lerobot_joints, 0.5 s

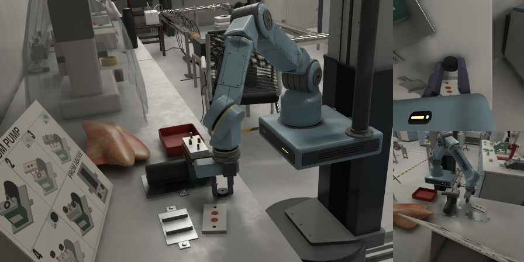R joints -36 50 17 80 -32 62 -42, 487 433 16, 0 0 -100, -99 14 1, 28. Torso joints 399. Camera 754 1292 570, -21 -89 -40, -96 26 -8
{"j1.pos": -35.7, "j2.pos": 49.8, "j3.pos": 16.8, "j4.pos": 79.6, "j5.pos": -32.4, "j6.pos": 62.0, "j7.pos": -42.4, "grip.pos": 39, "t1.pos": 398.6}

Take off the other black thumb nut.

{"j1.pos": -35.7, "j2.pos": 49.8, "j3.pos": 16.8, "j4.pos": 79.7, "j5.pos": -32.4, "j6.pos": 61.9, "j7.pos": -42.3, "grip.pos": 56, "t1.pos": 398.4}
